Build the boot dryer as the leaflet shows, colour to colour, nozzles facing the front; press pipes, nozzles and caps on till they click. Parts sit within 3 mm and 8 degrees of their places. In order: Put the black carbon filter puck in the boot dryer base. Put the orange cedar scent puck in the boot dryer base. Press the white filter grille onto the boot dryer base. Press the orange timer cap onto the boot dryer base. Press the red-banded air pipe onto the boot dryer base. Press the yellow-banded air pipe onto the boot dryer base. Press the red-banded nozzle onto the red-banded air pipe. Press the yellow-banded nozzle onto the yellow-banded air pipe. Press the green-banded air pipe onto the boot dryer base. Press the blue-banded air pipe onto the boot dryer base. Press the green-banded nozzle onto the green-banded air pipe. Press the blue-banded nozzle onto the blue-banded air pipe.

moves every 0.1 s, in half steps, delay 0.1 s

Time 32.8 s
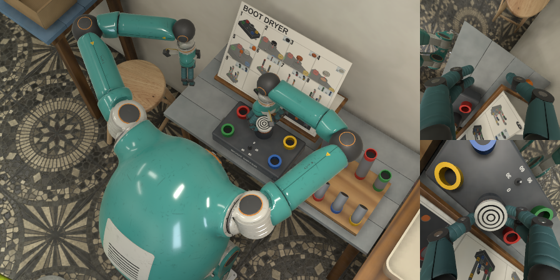C563 R519896463498600497402498481047t500468644i512533646m488531646e570833409 L456885509501600499515501599057t500538646i512464646m488464647e381820508

Rt500510498i500491499m500492499
Rt500499500i500501500m500501500
R500506500498500498500t500498500i500502500m500502500
Rt500498500i500504500m500504500
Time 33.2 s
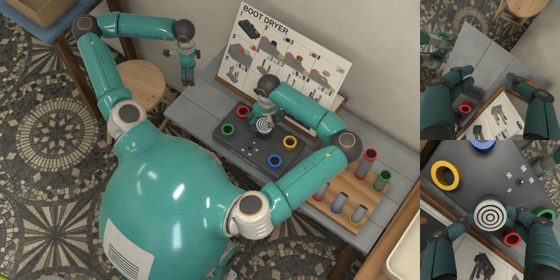C563 R519898463498600497402497481050t500465645i512534646m488532645e570834409 L456885509501600499515501599057t500538646i512464646m488464647e381820508

Rt500498500i500504500m500505501
Rt500496500i500504500m500507501
Ri500502500m500506501
Rt500496501
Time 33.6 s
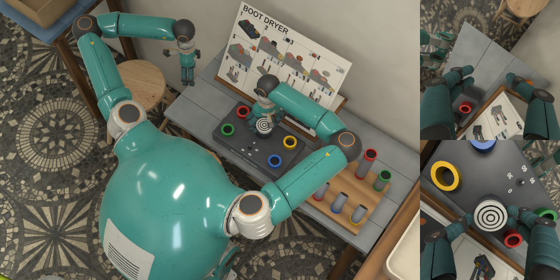C563 R519898462499600496402498481058t500462645i512538646m488537646e570834409 L456885509501600499515501599057t500538646i512464646m488464647e381820508

R500496500t500499501m500501501
R498478498502500500500m500499500
R496464496506500500500t500504500i500496500m500496500
R496470496506500498500t500505500i500495500m500495500
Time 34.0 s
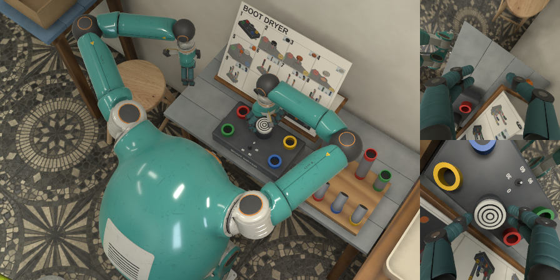C563 R519895462499600497402498481061t500460646i512538646m488539647e570833409 L456885509501600499515501599057t500538646i512464646m488464647e381820508

R498486498504500498500t500505500m500495500
Rt500505500i500495500m500495500
Rt500501500i500499500m500499500
Rt500509498i500493499m500493499
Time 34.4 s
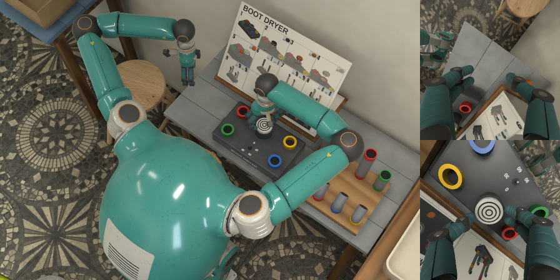C563 R519892462500600500402500481050t500466646i512532646m488534647e570831408 L456885509501600499515501599057t500538646i512464646m488464647e381820508

Rt500504500i500497500m500496500
Rt500505500i500494500m500490500
Rt500504501m500495501
Rt500505500i500496500m500495500
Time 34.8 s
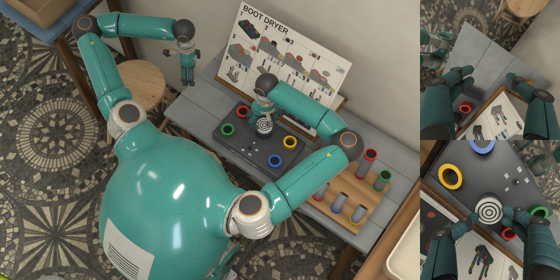C563 R519892462500600500402500481038t500472645i512527646m488526647e570831408 L456885509501600499515501599057t500538646i512464646m488464647e381820508

Rt500504500i500496501m500496500
Rt500507498i500496499m500494498
Rt500520493i500486496m500484495
Rt500499500i500499500m500500501
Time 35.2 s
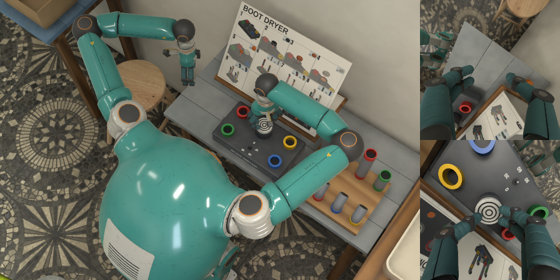C563 R519892462500600500402500481025t500480644i512522646m488520646e570831408 L456885509501600499515501599057t500538646i512464646m488464647e381820508

Rm500505502
Rm500507502
hold
Rt500499501
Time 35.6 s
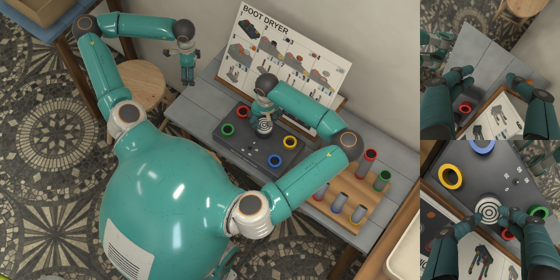C563 R519892462500600500402500481028t500477645i512522646m488521647e570831408 L456885509501600499515501599057t500538646i512464646m488464647e381820508

R500502500
R500508500
R500516500e498500502
R500520500
R500524500
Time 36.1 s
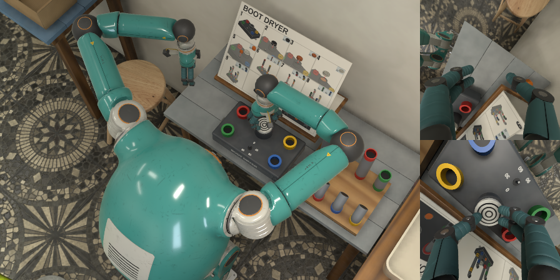C563 R519894462500600500402500481028t500477645i512522646m488522646e570831408 L456885509501600499515501599057t500538646i512464646m488464647e381820508

R500530500
R500536500
R500538500t500501500
R502540500t500507499i500496500m500496500
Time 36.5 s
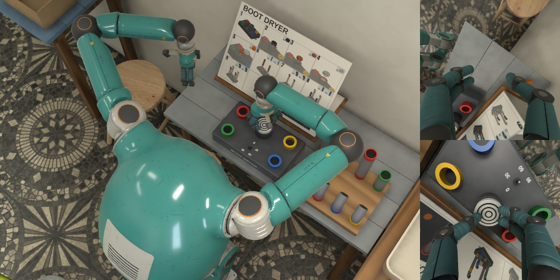C563 R519894462501600501402501481028t500476645i512522645m488521646e570831408 L456885509501600499515500599057t500538646i512464646m488464647e381820508

Rt500514496i500491498m500491498
Rt500522492i500485496m500485496
Rt500526489i500482494m500482494
Rt500517494i500489497m500488497
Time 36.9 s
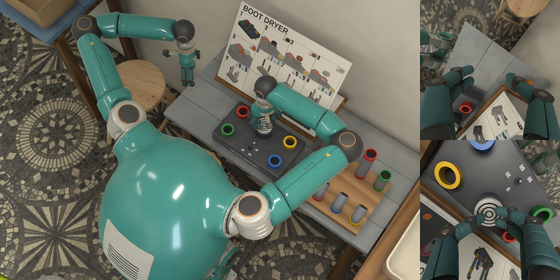C563 R518895462500600501402500480007t500489640i512513642m488513642e570832408 L456885509501600499515501599057t500538646i512464646m488464647e381820509

R510524498t500503500i500496501m500496501 L504500504t500496500i500504500m500504500
R514494496t500492504i500505504m500505504 L514506518500506500500t500495500i500505500m500505500
R518464490t500479507i500517506m500517506 L523516538500510498500t500499500i500501500m500501500
R529446469502500500500t500471507i500524505m500524505 L533524561500516496500t500490498i500507499m500507499
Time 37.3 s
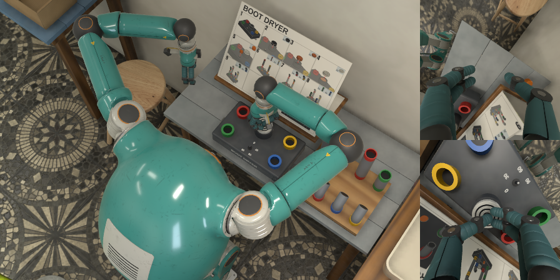C563 R519895461500600500402500481000t500494639i512510642m488510642e570832408 L457886512501600499517501598050t500534646i512467647m488467647e382820509

R545446447t500476505m500520503 L537532577502520496500t500498500i500502500m500502500
R561460431 L544538585502524494500t500490498i500508499m500508499
R569470425498500500500i500505501e538474403 L550540587500524494500t500503500i500499500m500499500e552526521
R571474423 L556542587500524494500e562526519
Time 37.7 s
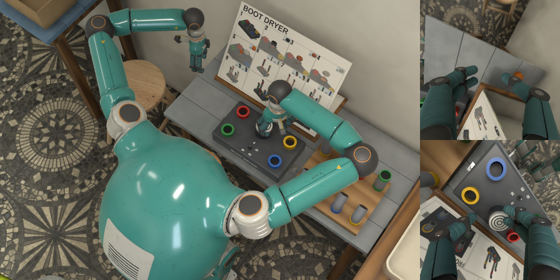C563 R529884450500600501402500481048t500467646i512531646m488532646e577827395 L466893528504600498532500595038t500527645i512472646m488472646e390826513

R571476423 L559540581500524494500t500505501i500497501
R571480421 L565542569500524494500
R571482421 L569542555500522496500
R573482421 L561536537502518496500
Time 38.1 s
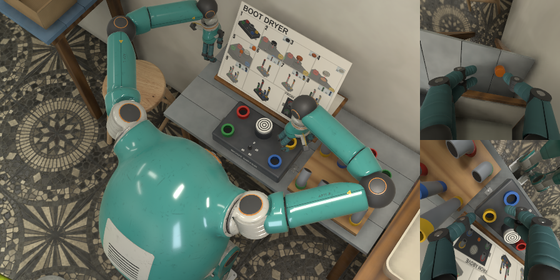C563 R544879433500600501402500480050t500466646i512533647m488533646e583822371 L479902544507600495548501588046t500532645i512469647m488469646e405833517

R573480423 L546530519502512496500
R569480423 L526524508500506498500
R567482425 L510518502500504498500
R559486435498500498500 L502512498
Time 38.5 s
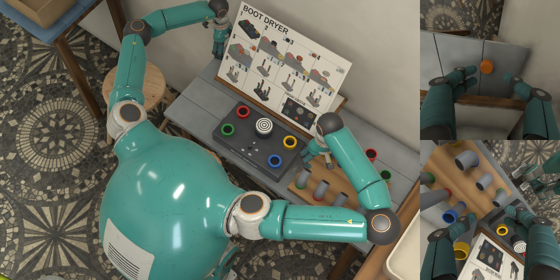C563 R560875416500600501402500480050t500466646i512533647m488533646e582819346 L487908548508599494555500583046t500532646i512469647m488469646e417838517

R549488447 L500506498
R535492461498500500500
R524496476
R512498488
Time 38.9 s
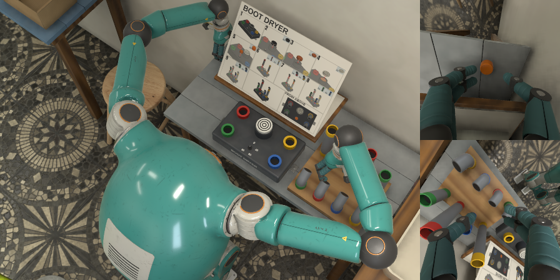C563 R569873405500600500402500480050t500466646i512533647m488533646e576816331 L487909548509599495556499583046t500532646i512469647m488469646e417839517

hold
hold
hold
L498512496
L496526492500498502500
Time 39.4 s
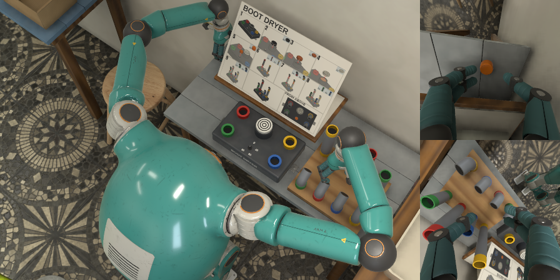C563 R570872404500600500402500480050t500466646i512533647m488533646e576815330 L487909548509599495556499583046t500532646i512469647m488469646e417839517

L498536492
L502536494t500496500i500504500m500503501
L502530496t500495499i500504499m500503500
L500520498t500483495i500513496m500513497
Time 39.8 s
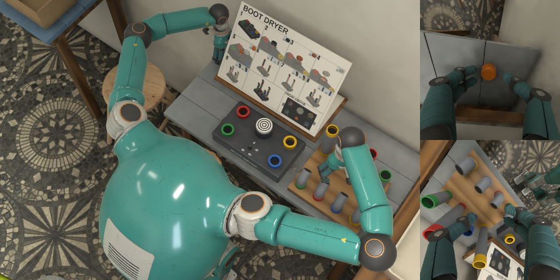C563 R570872404500600500402500480050t500466646i512533647m488533646e576815330 L487915547508600495555500584045t500531646i512470647m488470646e417842517

L500510500t500495499i500504499m500504499
L500504500t500503501i500498501m500499501
hold
hold
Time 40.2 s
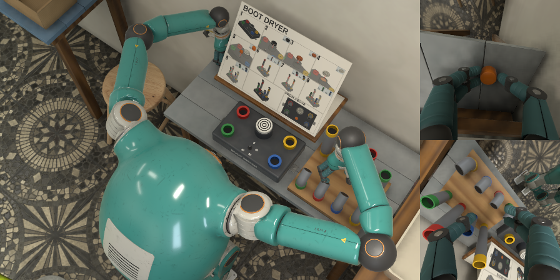C563 R570872404500600500402500480050t500466646i512533647m488533646e576815330 L487918546508600495555500583030t500523644i512476645m488476646e417843517

Lt500497500i500503500m500504500
Lt500489500i500511500m500512500
L500502498i500511500m500512500
Lt500498500i500501500m500501500
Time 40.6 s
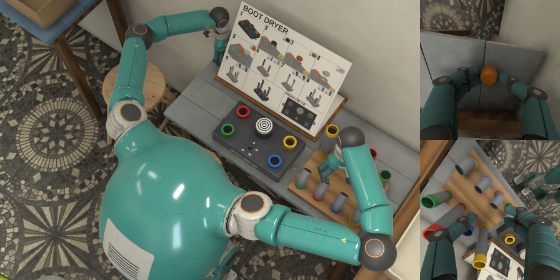C563 R570872404500600500402500480050t500466646i512533647m488533646e576815330 L487918546508600495555500583028t500523645i512477646m488478647e417843517

Lt500488495i500508497m500509496
Lt500474487i500518492m500520491
Lt500466480i500526487m500528486
Lt500468481i500526488
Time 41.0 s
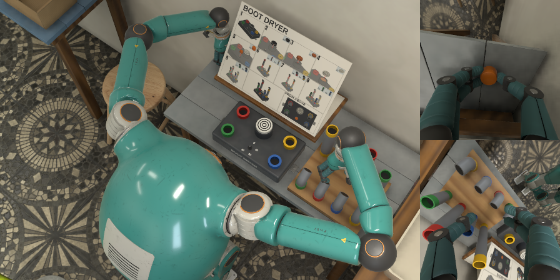C563 R570872404500600500402500480050t500466646i512533647m488533646e576815330 L487918546508600495555500583019t500518644i512481646m488481646e417844517

L500488502t500468481i500528487m500529486
L498468502500498500500t500468482
L490444500500494500500
L478424494498490500500
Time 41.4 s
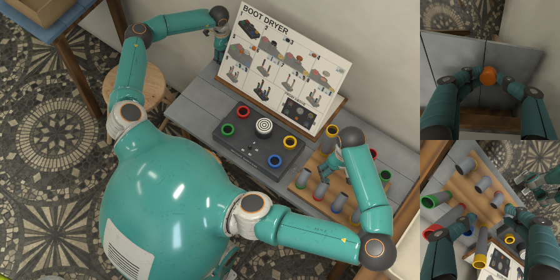C563 R570872404500600500402500480050t500466646i512533647m488533646e576815330 L487915547508600495555500584018t500517643i512482645m488482646e417842517

L466414481498488500500
L455418459498486500500
L455434437498486500500
L461450419498486500500e434458487
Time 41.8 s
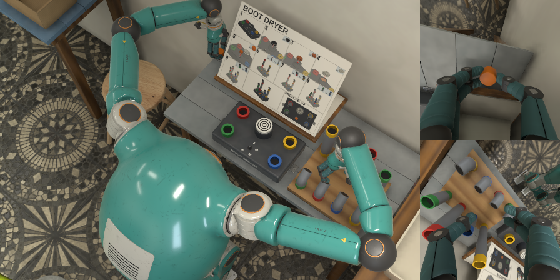C563 R570872404500600500402500480050t500466646i512533647m488533646e576815330 L480898542509599495547500588018t500517643i512482645m488482646e406833517

L470462407498486500500
L478472398498486502500
L488480396496488502500
L496484394496488500500
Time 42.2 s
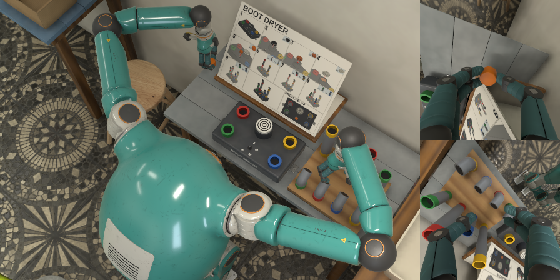C563 R570872404500600500402500480050t500466646i512533647m488533646e576815330 L473890523509599496538500593018t500517643i512482645m488482646e394826514

L504488394498486500500
L510490394498486500500
L516492394496486502500
L520494394496486502500e554494509
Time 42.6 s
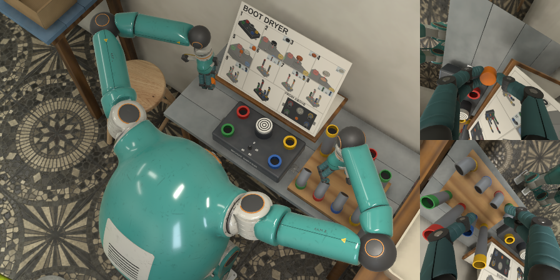C563 R570872404500600500402500480050t500466646i512533647m488533646e576815330 L474887500510599497528500596018t500517643i512482645m488482646e395824514

L526496396498486500500e566492509
R500500500 L530498397498486500500
L536500399498486500500
L542502403498486502500
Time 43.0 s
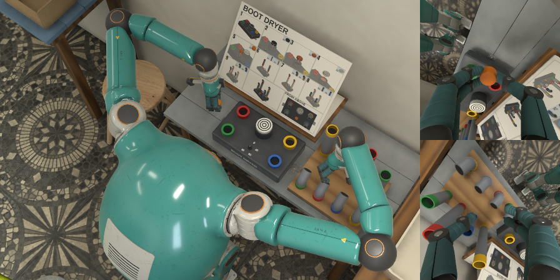C563 R570872404500600500402500480050t500466646i512533647m488533646e576815330 L479886478510599497518501598018t500517643i512482645m488482646e409823516

L550502407498486500500
L558504413498486500500e620502478
L567510423498486500500e615498468
L575516435498486500500e607508462
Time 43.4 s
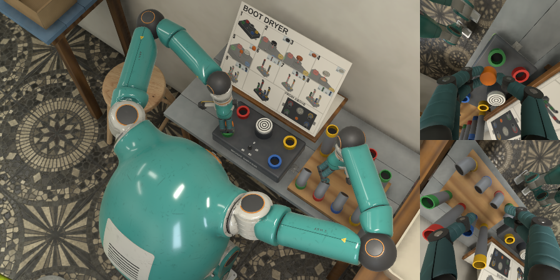C563 R570873404500600500402500480050t500466646i512533647m488533646e576816330 L490886458510599497508502600018t500517643i512482645m488482646e434824514

L567522455498488500500
L548530479500490500500
L526528494500494498500
L510522500
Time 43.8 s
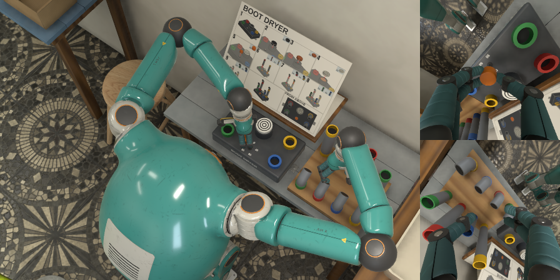C563 R570873404500600500402500480050t500466646i512533647m488533646e576815330 L504891448510599498499503600018t500517643i512482645m488482646e452826507

L502514500
L502508500
L500506500
hold
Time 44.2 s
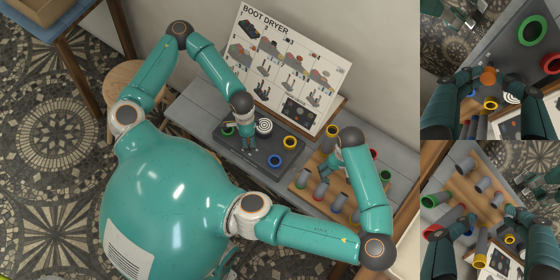C563 R570872404500600500402500480050t500466646i512533647m488533646e576815330 L506895447511599497498503600018t500517643i512482645m488482646e453829507

hold
hold
L502510502494500504500
L504522506490500506500
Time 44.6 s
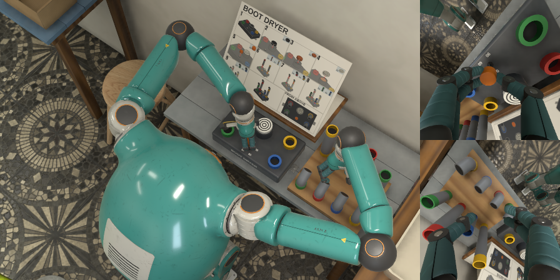C563 R570872404500600500402500480050t500466646i512533647m488533646e576815330 L506896447510599496498504600018t500517643i512482645m488482646e453830507

L502530504
L502530502498500502500
L500524500
L500516500
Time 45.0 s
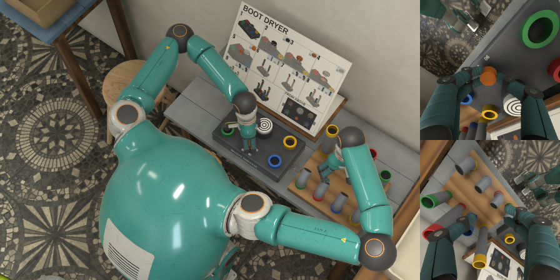C563 R570872404500600500402500480050t500466646i512533647m488533646e576815330 L506901448507599493498507600018t500517643i512482645m488482646e452834507

L500510498
L500504500
hold
hold
L500508500
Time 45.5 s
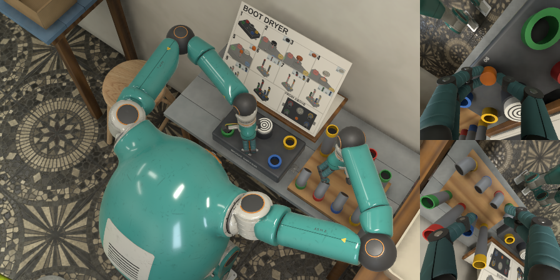C563 R570872404500600500402500480050t500466646i512533647m488533646e576815330 L506903448507599493498507600018t500517643i512482645m488482646e452835507

L500516500
L500520500t500469483m500530486
L500520500
L500526500
